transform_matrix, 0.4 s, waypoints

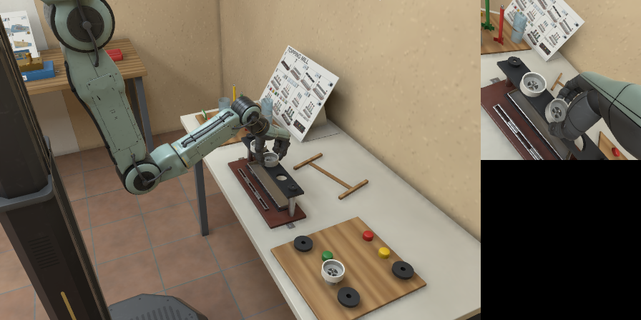R 574 96 133, 0 0 -100, 96 27 0, 51, tips 21 20 148, 31 90 150, 9 89 150, -14 51 67. Base. Camera 54 -868 898, 32 75 -58, 92 -40 -2
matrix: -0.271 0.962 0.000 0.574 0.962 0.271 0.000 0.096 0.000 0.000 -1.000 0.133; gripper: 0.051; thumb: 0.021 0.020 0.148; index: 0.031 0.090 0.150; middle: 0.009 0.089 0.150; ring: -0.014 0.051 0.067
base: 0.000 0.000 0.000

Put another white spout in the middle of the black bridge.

matrix: -0.271 0.963 0.000 0.574 0.963 0.271 0.000 0.096 0.000 0.000 -1.000 0.132; gripper: 0.062; thumb: 0.021 0.013 0.148; index: 0.031 0.096 0.150; middle: 0.009 0.095 0.150
